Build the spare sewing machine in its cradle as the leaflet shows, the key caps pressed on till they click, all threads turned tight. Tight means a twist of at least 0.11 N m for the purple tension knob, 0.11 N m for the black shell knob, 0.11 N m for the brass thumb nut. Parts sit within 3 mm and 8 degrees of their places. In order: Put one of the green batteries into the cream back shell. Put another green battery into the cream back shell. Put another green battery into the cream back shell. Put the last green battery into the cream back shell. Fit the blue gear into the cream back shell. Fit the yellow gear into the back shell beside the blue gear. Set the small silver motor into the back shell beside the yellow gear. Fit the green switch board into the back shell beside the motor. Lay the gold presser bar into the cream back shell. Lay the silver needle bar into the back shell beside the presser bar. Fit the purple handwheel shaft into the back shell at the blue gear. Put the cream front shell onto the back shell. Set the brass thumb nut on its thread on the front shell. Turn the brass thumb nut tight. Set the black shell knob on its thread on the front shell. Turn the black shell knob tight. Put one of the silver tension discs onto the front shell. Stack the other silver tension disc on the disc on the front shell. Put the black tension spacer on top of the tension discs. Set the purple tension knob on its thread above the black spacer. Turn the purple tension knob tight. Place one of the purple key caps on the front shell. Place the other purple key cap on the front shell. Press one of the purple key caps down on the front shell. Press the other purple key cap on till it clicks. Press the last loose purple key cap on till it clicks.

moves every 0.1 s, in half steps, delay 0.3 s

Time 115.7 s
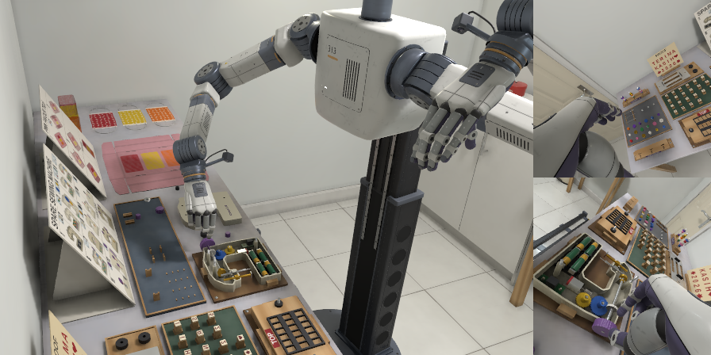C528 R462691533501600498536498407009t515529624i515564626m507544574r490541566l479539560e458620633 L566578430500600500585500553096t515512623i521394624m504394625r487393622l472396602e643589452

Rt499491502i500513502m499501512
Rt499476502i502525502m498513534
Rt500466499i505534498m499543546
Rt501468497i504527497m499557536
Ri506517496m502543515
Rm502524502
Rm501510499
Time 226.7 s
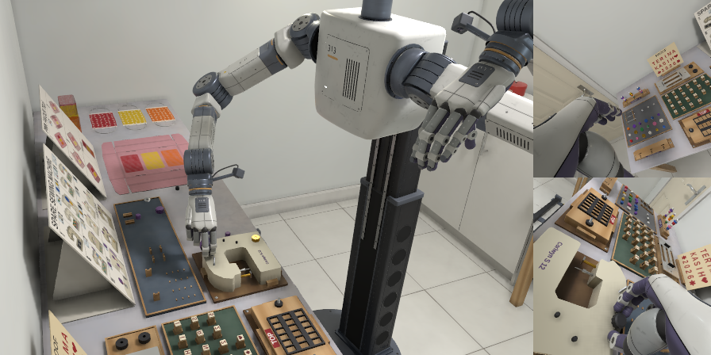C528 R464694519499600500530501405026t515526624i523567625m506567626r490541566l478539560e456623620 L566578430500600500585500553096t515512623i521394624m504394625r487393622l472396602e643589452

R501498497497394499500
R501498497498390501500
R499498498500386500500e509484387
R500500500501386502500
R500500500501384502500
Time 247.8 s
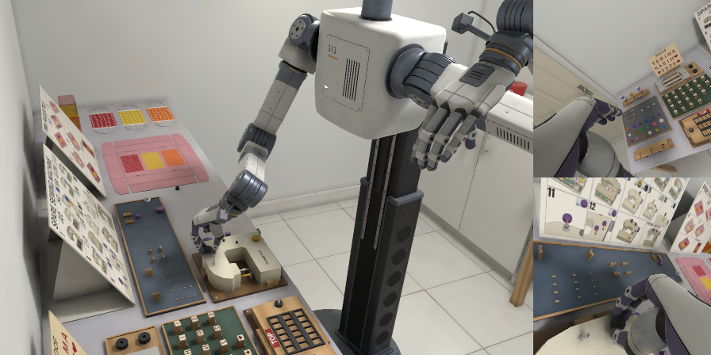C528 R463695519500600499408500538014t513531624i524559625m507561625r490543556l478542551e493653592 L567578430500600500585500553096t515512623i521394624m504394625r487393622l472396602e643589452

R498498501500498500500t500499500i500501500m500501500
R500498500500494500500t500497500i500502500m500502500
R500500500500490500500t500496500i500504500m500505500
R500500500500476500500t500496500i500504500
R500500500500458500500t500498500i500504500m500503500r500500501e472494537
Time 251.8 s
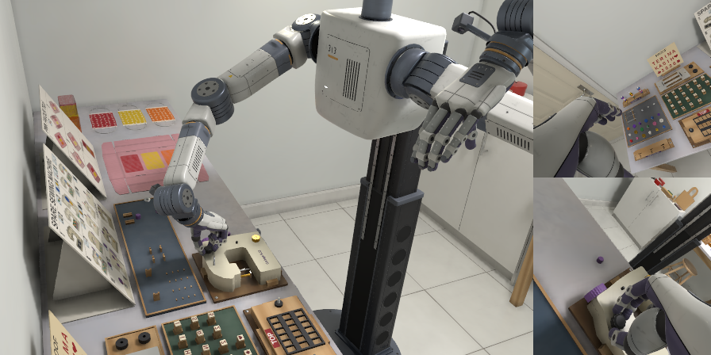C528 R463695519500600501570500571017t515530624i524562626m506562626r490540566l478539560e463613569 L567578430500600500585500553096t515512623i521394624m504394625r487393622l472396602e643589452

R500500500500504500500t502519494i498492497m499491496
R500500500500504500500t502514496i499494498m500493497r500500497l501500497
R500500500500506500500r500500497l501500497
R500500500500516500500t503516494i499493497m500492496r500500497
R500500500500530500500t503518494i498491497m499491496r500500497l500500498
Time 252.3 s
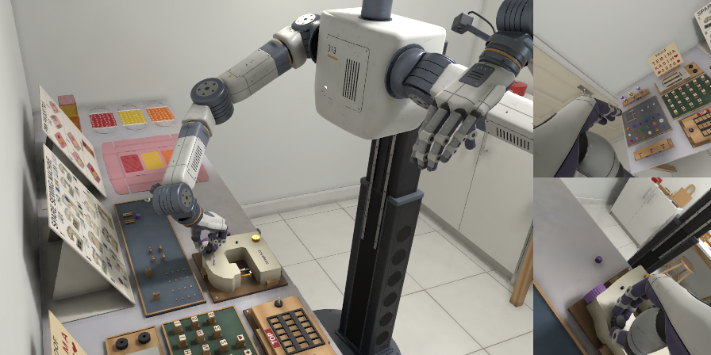C528 R463695519500600501573499569014t514532624i524561625m506561625r490540563l479539557e463613569 L566578430500600500585500553096t515512623i521394624m504394625r487393622l472396602e643589452

R500500500500544500500t503520493m499490496r500501497l500500498
R500500500500552500500t504520493i498491497l500500498
R500500500500556500500r500501498l500501498
R500500500500556500500m500489495e480504549
R500500500500556500500
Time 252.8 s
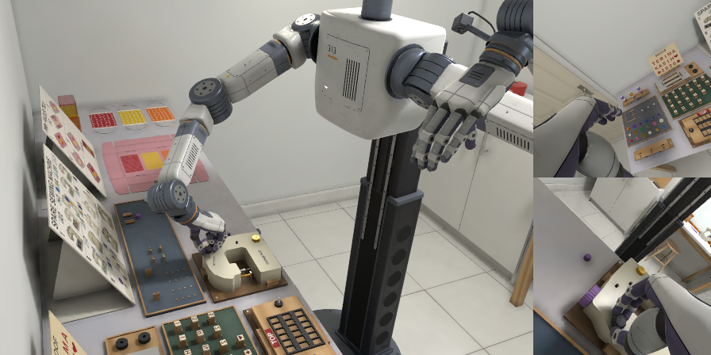C528 R463695519500600501589500546014t514532624i524560625m506562625r490540558l479539553e461615574 L566578430500600500585500553096t515512623i521394624m504394625r487393622l472396602e643589452

R500500500500558500500r499501499l500501499
R500500500498558501500
R500500500498556501500
R500498500500556500500t507520493m498487494r500502499l500501499e486502557
R499498498500556500500
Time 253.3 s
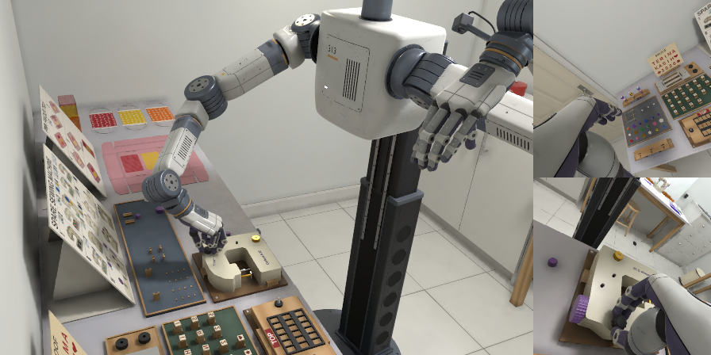C528 R463695519500600501600500499013t512533623i523559625m507562625r490541557l478541551e456617587 L567578430500600500585500553096t515512623i521394624m504394625r487393622l472396602e643589452

R499500498500558500500
R499500498498558501500t509519493
R497498499498558501500
R497498499500556500500e493494551
R497500499500558500500
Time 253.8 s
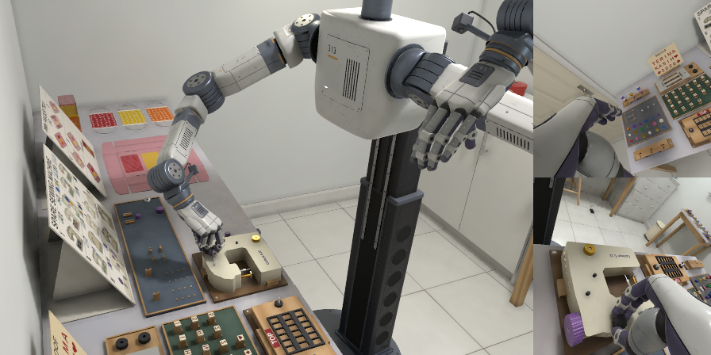C528 R464695519500600501588500452012t512533623i524559625m505562625r490543556l478542551e453618601 L567578430500600500585500553096t515512623i521394624m504394625r487393622l472396602e643589452

R497500499500558500500
R497500499501548502500
R497500499499534503500t510519493
R495500498499524503500
R495500498500522500500
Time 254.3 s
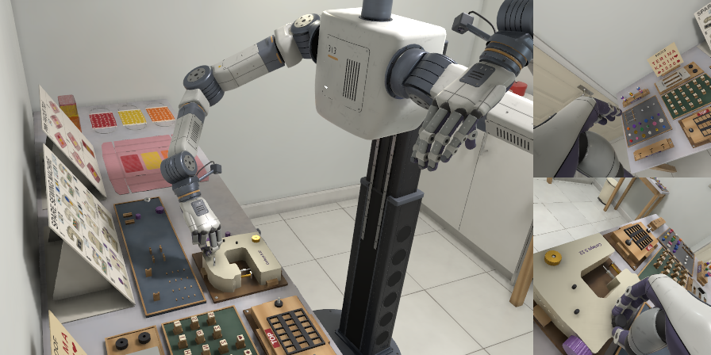C528 R464695519501600501557500418012t511533623i524559625m505562625r490543556l478542551e452617612 L567578430500600500585500553096t515512623i521394624m504394625r487393622l472396602e643589452

R495500498500520500500t512520493
R495500498500520500500e496490506
R493500499501520502500t507520493i498492497m500486494
R493500499501520502500
R492500497501520502500t500517494m501485494
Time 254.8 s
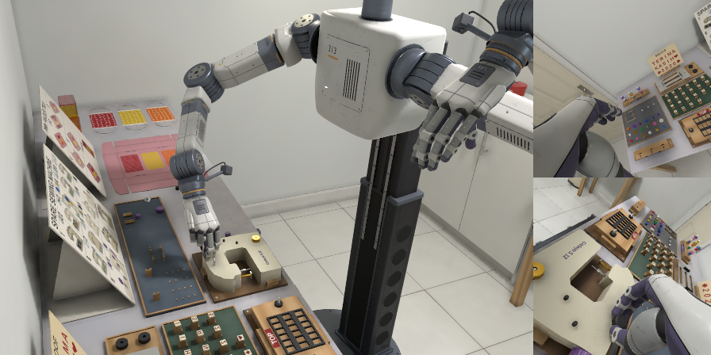C528 R464695519501600500541500409011t518534623i524558624m505563625r490543556l478542551e452616615 L567578430500600500585500553096t515512623i521394624m504394625r487393622l472396602e643589452

R490500498501520502500t496514495m501484493
R490500498501520502500
R488500499501520502500t495516494i499495499m499483493
R489500501501528502500
R489500501501542502500
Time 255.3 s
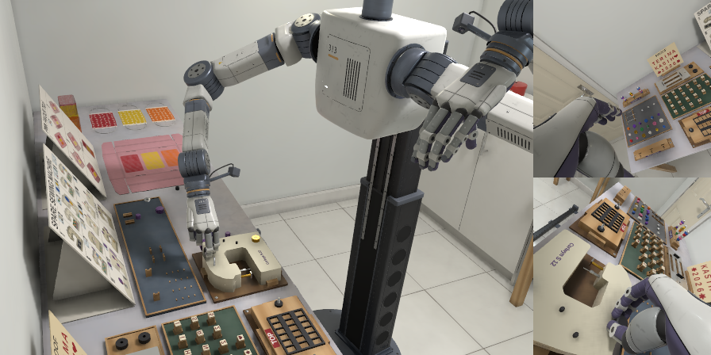C528 R465695519501600501525500403007t521537623i523555623m507563625r490543556l478542551e452616617 L567578430500600500585500553096t515512623i521394624m504394625r487393622l472396602e643589452

R488502499501554502500
R488502499502558504500t496517493i499497498m499482491
R485502501502546504500t496518493i499497499m499481491
hold
Rt495517493i500499500
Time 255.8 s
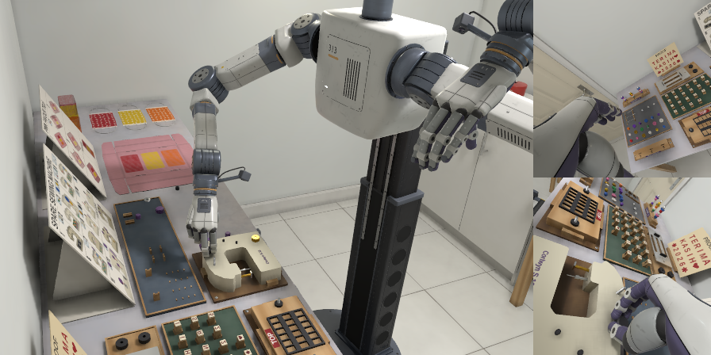C528 R465695518502600500490500400005t520537623i523553623m506562626r490543556l478542551e456623621 L567578430500600500585500553096t515512623i521394624m504394625r487393622l472396602e643589452

R484502504502502504500
hold
Rt494518493i499500500
R498502501500500500500
hold
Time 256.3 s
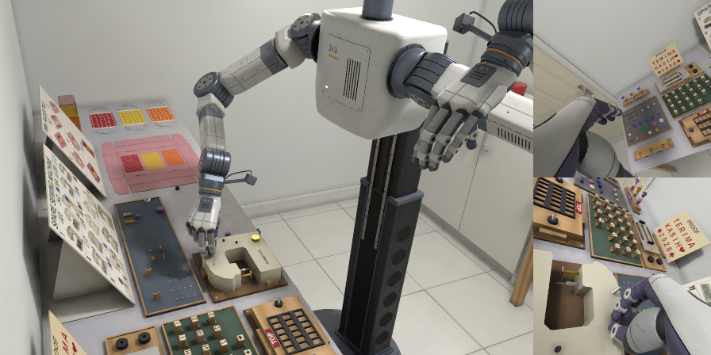C528 R465694518501600500480500402005t519537623i523552623m507562626r490543556l478542551e458625622 L567578430500600500585500553096t515512623i521394624m504394625r487393622l472396602e643589452

hold
Rt495517493i499495498m499483492
R500500500500500500500
hold
Rt495517493i500499499m499482492
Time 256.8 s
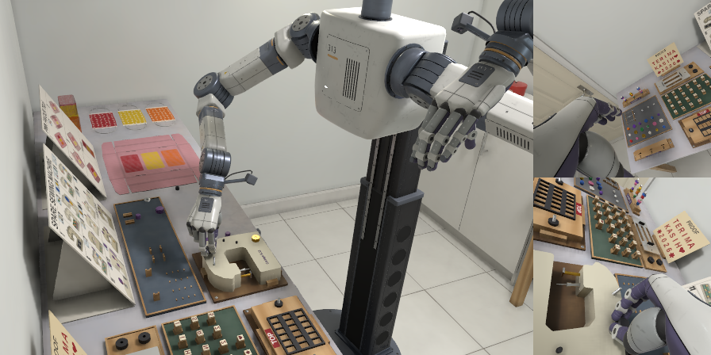C528 R466694518502600499480499402005t517536624i522552623m506562626r490543556l478542551e459626622 L566578430500600500585500553096t515512623i521394624m504394625r487393622l472396602e643589452

hold
R500500500500500500500
hold
hold
hold
hold
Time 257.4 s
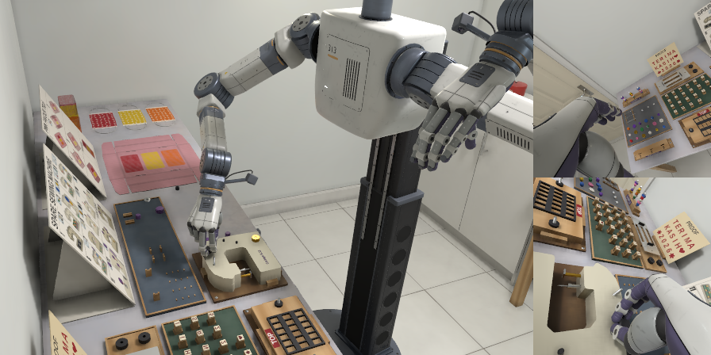C528 R466694518503600498480499402004t515536623i522549622m504562626r490543556l478542551e459626623 L567578430500600500585500553096t515512623i521394624m504394625r487393622l472396602e643589452

R487502502504500503500t498508497m501491496
R479502504505498504500t500499500m500499500
R479502504505496504500t499498500i500502500m500502500
R482502505504490503500t498497500i500504500m499504500
R485502506502472504500t497494500i501510502m500507500r500499502l500499501
R487502505501454502500t497493500i501515503m501505500r500500504l501497503
R490504503500440500500t497493500i501515502m502502499r500499504l500499504
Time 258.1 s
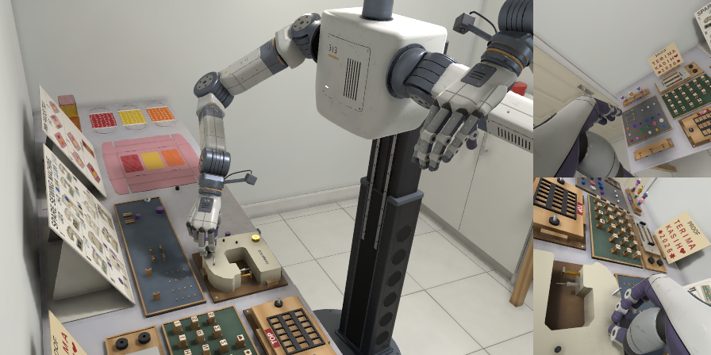C528 R465694518501600500483500401009t518533624i522551622m504563626r490543556l478542551e458625622 L567578430500600500585500553096t515512623i521394624m504394625r487393622l472396602e643589452

R494502501502434499500t499497500i500512501r500498506l501499503
R497500499500432500500i500503500m501499499r500498505l501499506
R499498498500428500500t501501500i500498500r500500503
R502500499499422498500r500500502
R502498499499416498500r500500502e516530456
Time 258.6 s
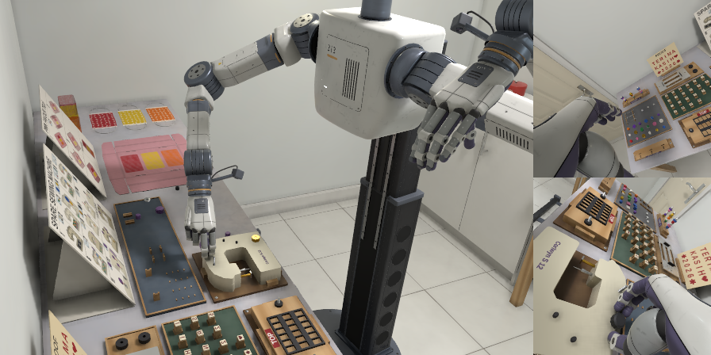C528 R463695519500600501527501404029t514525624i523571625m506568625r490541562l478540555e451613615 L566578430500600500585500553096t515512623i521394624m504394625r487393622l472396602e643589452

R503500501499404498500
R502500499499392498500
R501500497500384500500
R501500497500382500500
R500498500502412499500e519484409
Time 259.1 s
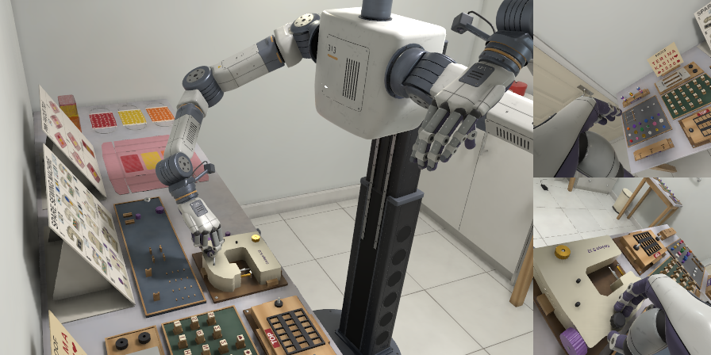C528 R463695519500600500584500446027t515526624i523568625m506568625r490541566l479539559e453618601 L566578430500600500585500553096t515512623i521394624m504394625r487393622l472396602e643589452

R498498501502458499500
R497500504501488502500
hold
hold
hold
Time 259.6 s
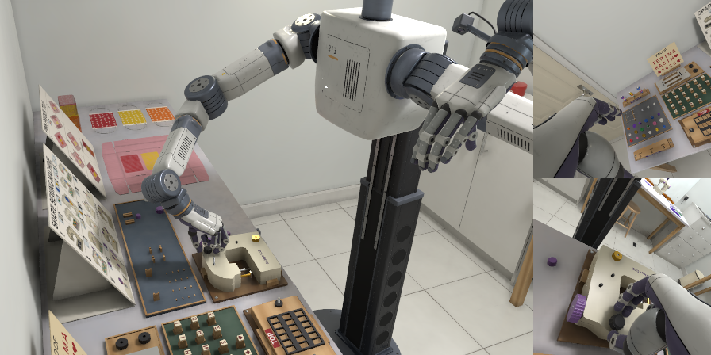C528 R463694519501600500599499512027t515526624i523568625m506568625r490541566l479539559e457616584 L567578429500600500585500553096t515512623i521394624m504394625r487393622l472396602e643589452

R501502497501502502500t500501500m500498500
R503502496t500504500i500497500m500496500
R501502497500502500500m500496500
R500502500500504500500t500504500i500497500m500496500
R500500500t500503500i500497500m500496500
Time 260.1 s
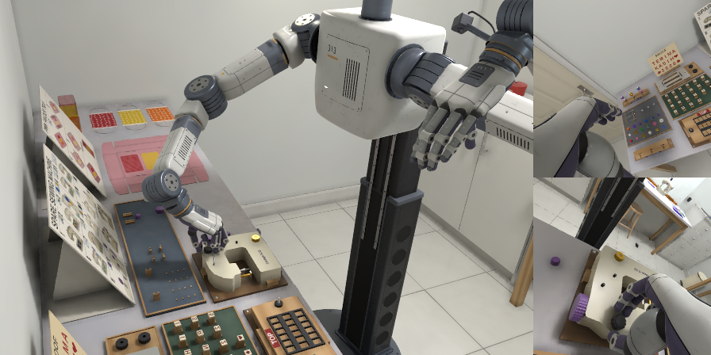C528 R463695519500600501599500511026t515526624i523568625m506567625r490541566l479539559e457616584 L567578430500600500585500553096t515512623i521394624m504394625r487393622l472396602e643589452

R500500500500504500500t500503500i500497500m500496500
Rt500498500i500497500m500501500
R500500500500504500500i500497500m500501500
R500500500500504500500t500501500i500501500m500499500
R500500500500510500500t501510498i500498499m500495498r500500499l500501499
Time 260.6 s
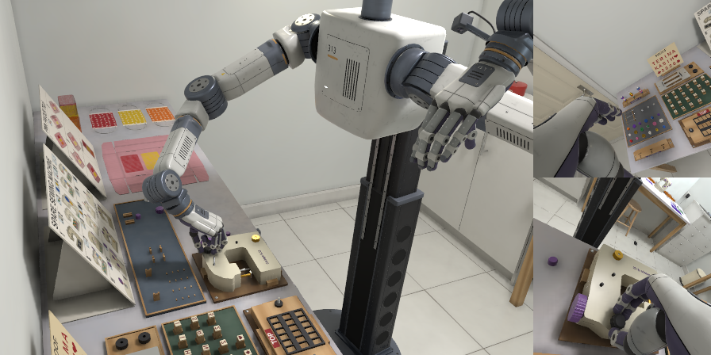C528 R463695519500600501600500509017t515530624i523563625m506562625r490541566l479539559e457616584 L566578430500600500585500553096t515512623i521394624m504394625r487393622l472396602e643589452

R498500501500522500500t501514496i499496498m500493497r500500497l501500497
R500500500500536500500t501511497m500495498l501500497
R500500500500546500500t501512497i499495499m499494498r500500497l501500497
R500500500498552501500t502514496i499494498m499493497r500500497l500500497
R500500500498556501500t504516495i499493498m499491496e488500560
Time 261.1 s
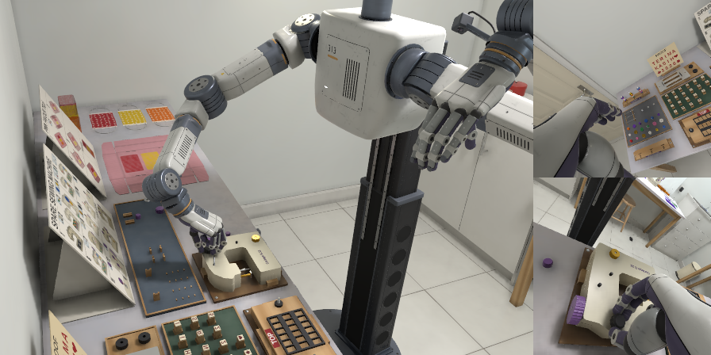C528 R463695518500600501600500498014t515532624i524562624m507561625r490541564l479539557e456617588 L566578430500600500585500553096t515512623i521394624m504394625r487393622l472396602e643589452

R500500500500556500500t506518494i499492498m500490496r500500497l500500498
R500500500500544500500t508520493i498491497m500489495l500501498
R500498500499528498500t507516494i498492497m500493497r500501497
R500498500498520501500t508519494i498491497m499493497l500501498
R502498499500520500500t509520493i498490497m499492497r500501498
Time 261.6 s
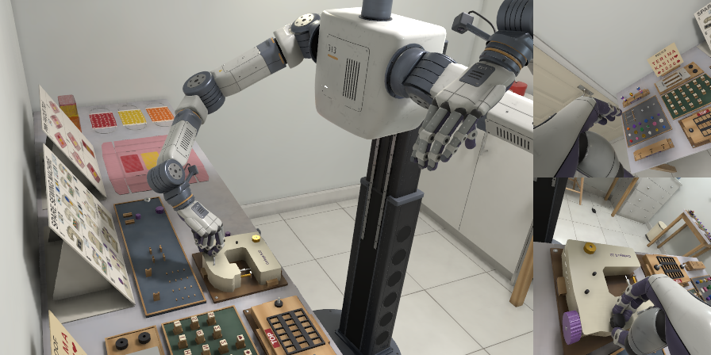C528 R463695518500600501589501455012t512533623i524561625m506559624r490541560l479539554e454618601 L566578430500600500585500553096t515512623i521394624m504394625r487393622l472396602e643589452

R502498499500520500500l500501499
R502500499500518500500i497490496m500493497r499501499
R502500499498518501500
R503500501500520500500t511520493r500501499l500501500
R501498502500520500500
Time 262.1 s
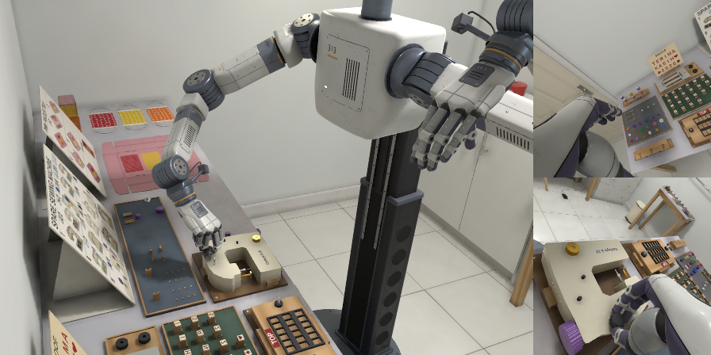C528 R463695518500600501579500439011t511534623i524561625m506558624r490542557l478541551e453618605 L566578430500600500585500553096t515512623i521394624m504394625r487393622l472396602e643589452

R501500502500520500500
R505500502500518500500t512519493i498487496m500498499e497492515
R506500504500522500500
R506500504500534500500
R505502504502544499500
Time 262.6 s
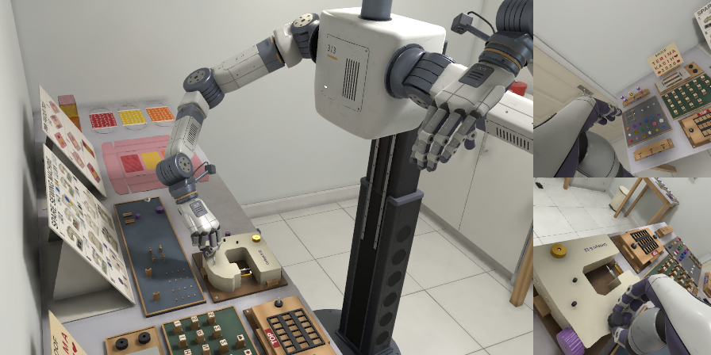C528 R463695518500600500568500427008t511535623i523562625m506554622r490543556l478542551e453618609 L566578430500600500585500553096t515512623i521394624m504394625r487393622l472396602e643588452

R506500504502540499500
R505500502500528500500t513519492i498487495
R505500502500522500500
R505500502500520500500
R505500502500520500500e496494506
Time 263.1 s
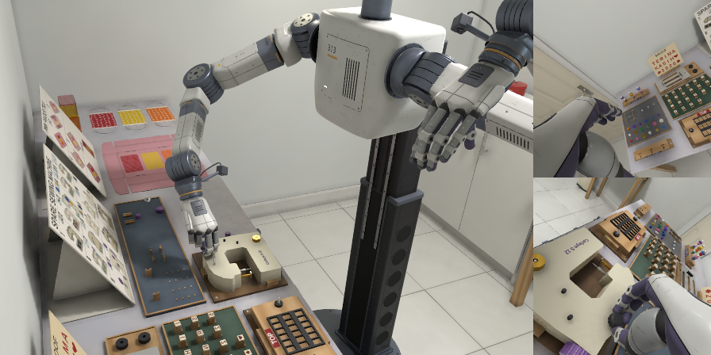C528 R463695518500600501545501411009t512534623i523562625m506556623r490543556l478542551e452616614 L566578430500600500585500553096t515512623i521394624m504394625r487393622l472396602e643588452

R505500502500520500500t514519493i497486495m500497499
R505500502500520500500
R505502502500518500500
R508502503502518499500t514517493i498486495m500497498
R508500503503520501500
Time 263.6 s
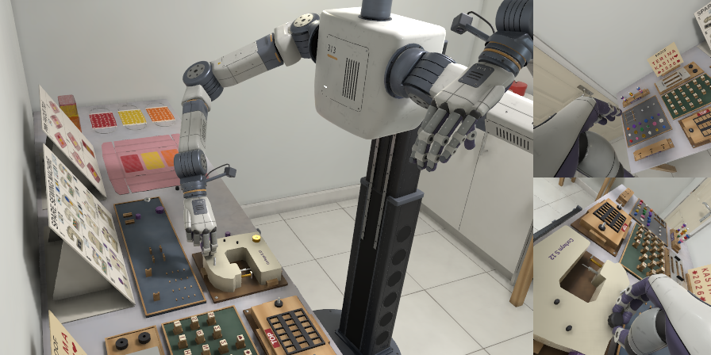C528 R462695518500600500529500404008t512535623i523562625m506554623r490543556l478542551e452615617 L566578430500600500585500553096t515512623i521394624m504394625r487393622l472396602e643589452

R510500502503520501500
R510502502500522500500
R510502502500532500500
R510500502500544500500
R512500501500540500500
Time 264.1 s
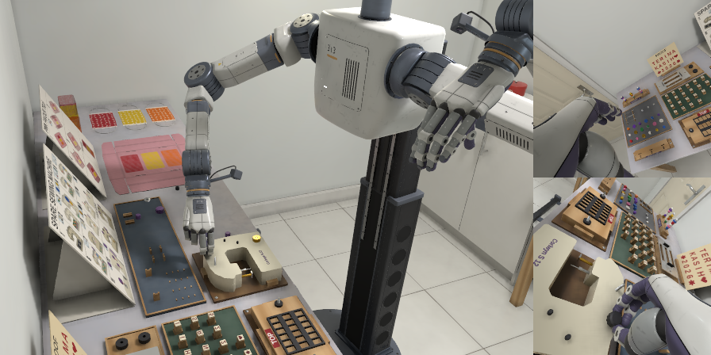C528 R462695518499600500513501401006t512536623i523562625m506552621r490543556l478542551e453618619 L566578430500600500585500553096t515512623i521394624m504394625r487393622l472396602e643588452

R512500501500530500500
R513502500502522499500e512518501
R514502497502520499500t514516494i498484494m500498500
R514500497500518500500
R515500499500520500500
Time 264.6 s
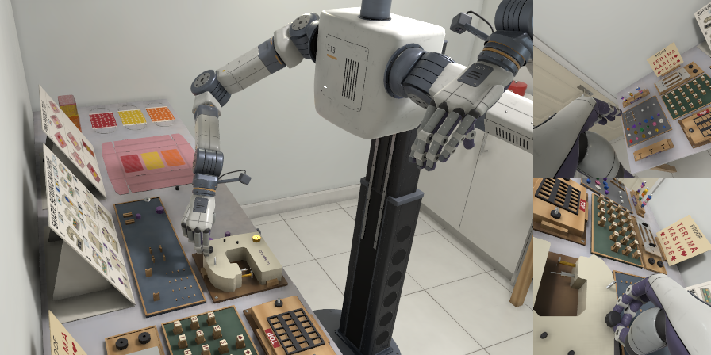C528 R462695519499600500484500401003t512538622i523561625m506551621r490543556l478542551e458625622 L566578430500600500585500553096t515512623i521394624m504394625r487393622l472396602e643589452

R515500499500532500500
R516500496501546497500t505517494i498490497m500498500
R516500496499554498500
R514500497500554500500
R512500496501544502500t509516494i498489496m500496498
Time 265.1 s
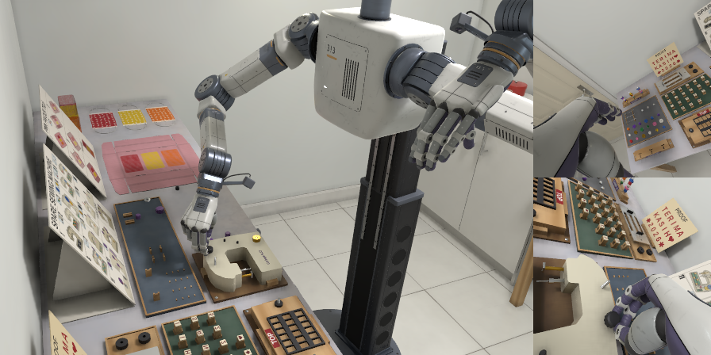C528 R461695519499600500462500407001t512539622i524560624m506550621r490543556l478542551e462631622 L566578430500600500585500553096t515512623i521394624m504394625r487393622l472396602e643589452

R512500496500530500500
R513500495500522500500i499489497e511512483
R513498495502518499500m499495498e509510482
R512498494502518499500e511512481
R512500494500516500500t509516495m499494498
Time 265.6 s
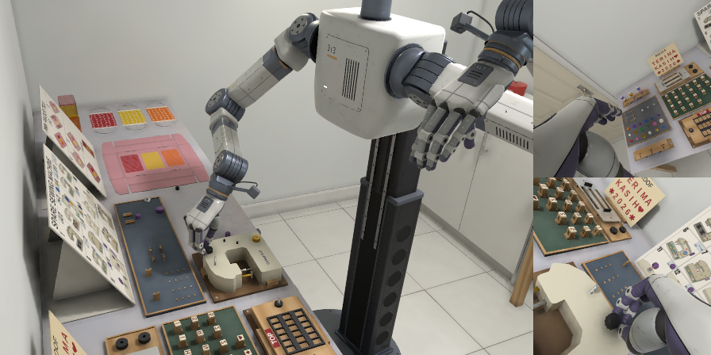C528 R462695519499600500431499427000t508542621i523559624m506552622r490543556l478542551e468638620 L566578430500600500585500553096t515512623i521394624m504394625r487393622l472396602e643588452

R514500493500510500500i498489496
Rt509516494m500493497
Rt509516494i497488496m500492497
R513500495
hold
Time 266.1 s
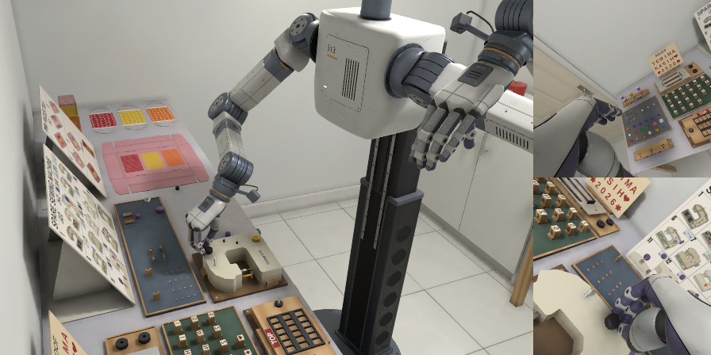C528 R462695519499600500422499437000t508542622i524559625m505552623r490543556l478542551e470640617 L566578430500600500585500553096t515512623i521394624m504394625r487393622l472396602e643588452

R502500499500500500500t509517493
hold
Ri498488495m500492496
Ri498488496
R500500500500500500500
hold
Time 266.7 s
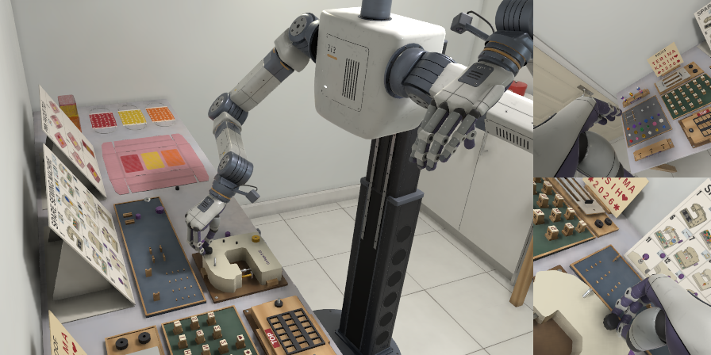C528 R461695519499600500422499437000t509542622i523557625m505552624r490543556l478542551e470640618 L566578430500600500585500553096t515512623i521394624m504394625r487393622l472396602e643588452

hold
R506500499
Rt507515493
R510500497502498499500t507512494i499493497m500495497r500500501
R518502495502496499500t504497499i500502499m500503499r500499502l500500502
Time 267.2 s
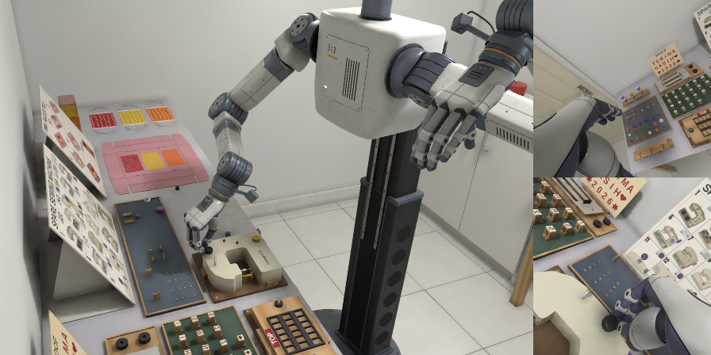C528 R461695519499600499422499438000t511544622i523554625m505552624r490543556l478542551e470639618 L566578430500600500585500553096t515512623i521394624m504394625r487393622l472396602e643588452

R521502493501492497500t503483502i501511500m500512501r500498505l501498504
R521500493501490497500t504478504i500513501m500515502r500498508l501497507
R518500495501478497500t506474506i500511501
R519502497502460499500t508473507i500505501m501505501r500500504
R518506500502436499500t511474506r500500502l500500502
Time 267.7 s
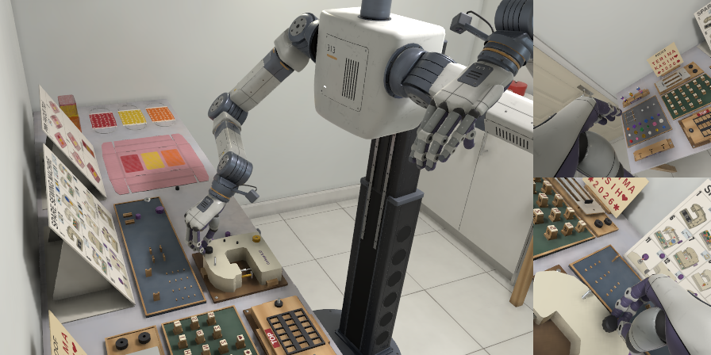C528 R461695519499600500423499436000t510546618i524560624m505561625r490541560l478540554e470639618 L566578430500600500585500553096t515512623i521394624m504394625r487393622l472396602e643588452

R509506500502410499500t509486502e446436521
R498502501502400499500t500503500m500499500e433416510
R494502501500406500500t497509499m500499499
R496502502499414498500t496510499m500498499
R499502503499422498500t498504500
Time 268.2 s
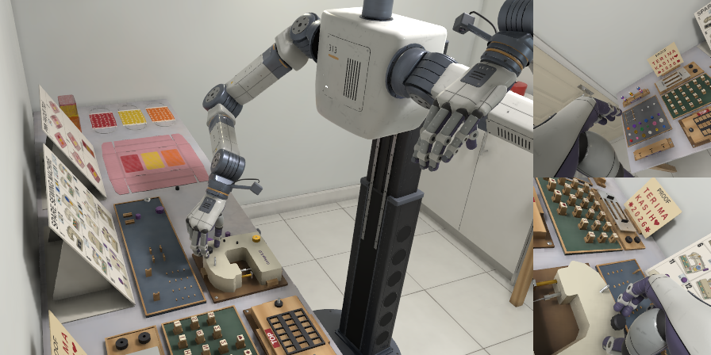C528 R464695518500600501464501407038t519515625i524568626m506569626r490540566l479539559e460628621 L567578430500600500585500553096t515512623i521394624m504394625r487393622l472396602e643589452

R499502503502430499500t500506499i500497499m500496499l500500499
R498500501502432499500t501510497i500494498m500494498r500500497l501500498
R497502499502428499500t500510497l501500497
R499500498499418498500t499497501i500502501m500503501r500500501l500500501e513528460
R502498499499408498500t499493502i500504501
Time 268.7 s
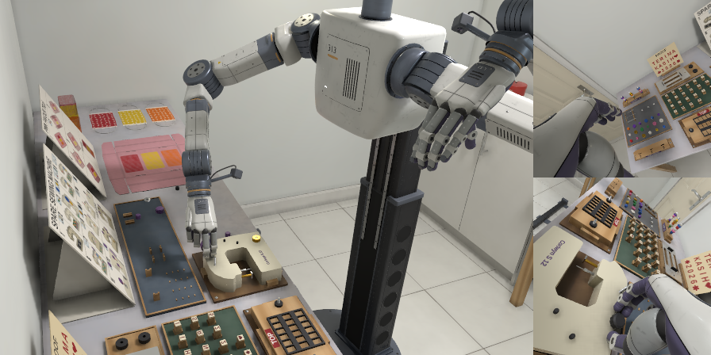C528 R463695519499600501532501405024t516527624i524566625m506566625r490540566l479539559e450613614 L567578430500600500585500553096t515512623i521394624m504394625r487393622l472396602e643588452

R503500501499398498500t499493502
R502500499500392500500t500497500
R501500497500388500500t500500499
R499500498500394500500t500501500
R497500499500428500500i500499500
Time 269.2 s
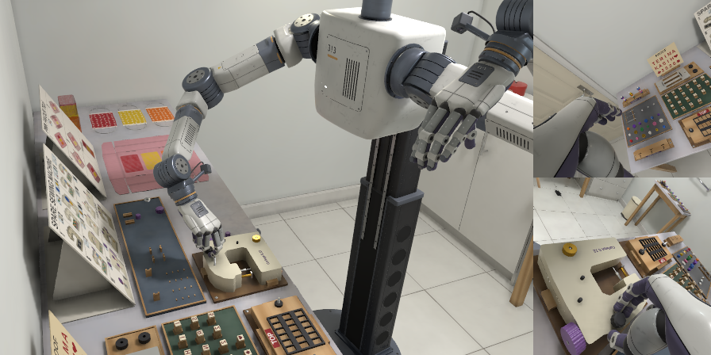C528 R463695519500600500588500453027t515526625i524568625m506567625r490540566l479539560e454617598 L567578430500600500585500553096t515512623i521394624m504394625r487393622l472396602e643589452

R498500501
hold
hold
hold
R502500499t500505500i500495500m500495500
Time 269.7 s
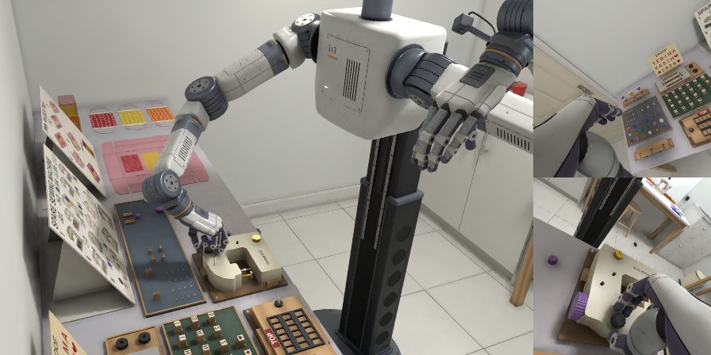C528 R463695518500600500599500511026t515526625i524567625m506568625r490540566l478539560e457617584 L567578430500600500585500553096t515512623i521394624m504394625r487393622l472396602e643589452

R505500497501502502500
Rt500505500i500495500m500494500
R502500499500502500500t500505500i500495500m500494500
R500500500500504500500t500500499i500495500m500495500
Rt500503499i500499499m500499499
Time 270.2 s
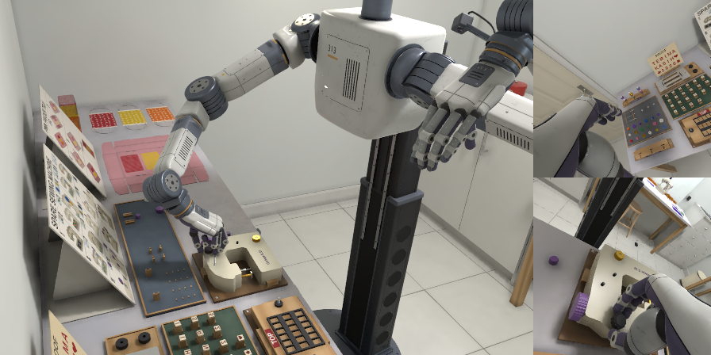C528 R464695518500600500599500511018t515530625i524563625m506563626r490540566l478539560e457617584 L567578430500600500585500553096t515512623i521394624m504394625r487393622l472396602e643589452

Rt501511497i499496499m500496498r500500499l500500499
R498502501500504500500t502521494i498493497m500493496r500500497l501500497
R498500501500506500500t502525491i498489496m500489495e496496500
R500500500500510500500r500500497l501501497
R500500500500522500500i498489496r500500497l501501497
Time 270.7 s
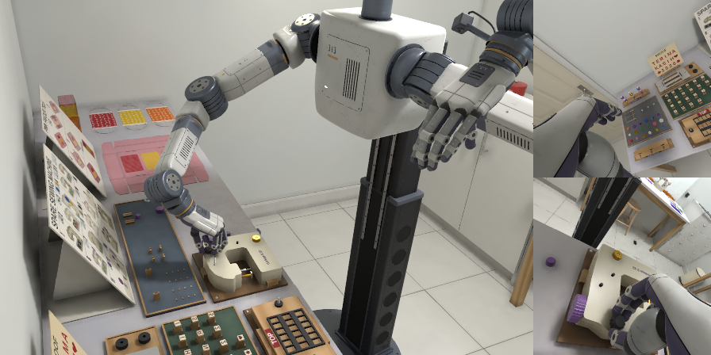C528 R464695518499600500600501509014t515531624i524561626m506560625r490540565l478539559e457617585 L567578430500600500585500553096t515512623i521394624m504394625r487393622l472396602e643589452

R500500500500534500500m499489495
R500500500500546500500r500500497l500500498
R500500500500554500500
R500500500498556501500t507523492m499488495r499500497l500500498e487502558
R500500500498554501500
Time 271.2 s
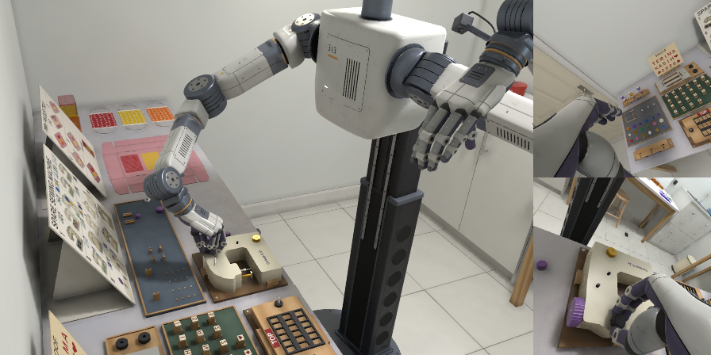C528 R464695518499600501600501490012t513533624i524560625m507560625r491540561l480540554e455617591 L567578430500600500585500553096t515512623i521394624m504394625r487393622l472396602e643588452

R502500499500542500500t511523492m499486494r500501498l500501498
R499500498500492500500t513523492i498492497
Rt515523492l500501499
Rt515524492r499501499l500501499
hold
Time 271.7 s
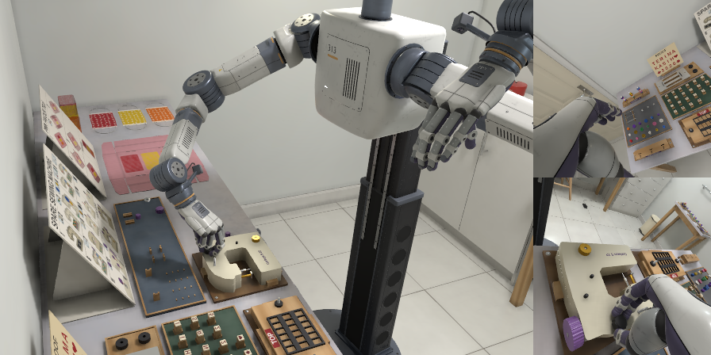C528 R464695519500600501588501452012t507533624i524558624m506561626r490541557l479540552e454618600 L567578430500600500585500553096t515512623i521394624m504394625r487393622l472396602e643589452

R500500500t514524491r499501499
Rt511518494i498493498m499490496
Rt504506499i499498500m500496499
Rt500499500i500501500m500501500r500499500
Rt500497500i500503500m500503500
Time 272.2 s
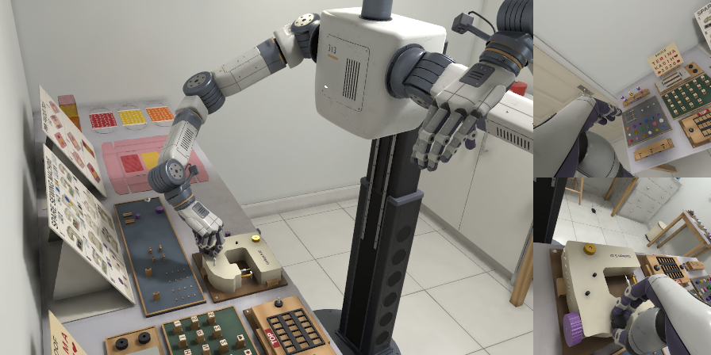C528 R464695519499600500593501462012t510533624i524558625m506561625r490542556l478542551e454618598 L566578430500600500585500553096t515512623i521394624m504394625r487393622l472396602e643589452

R500500500t501496500i500505500m500505500
Rt504493500i500508500m500507500r500500502l501498502
Rt504495500i500506500m500505500r500499506l501498505
Rt504498500m500502500r500499505l500499504
Rl500499503
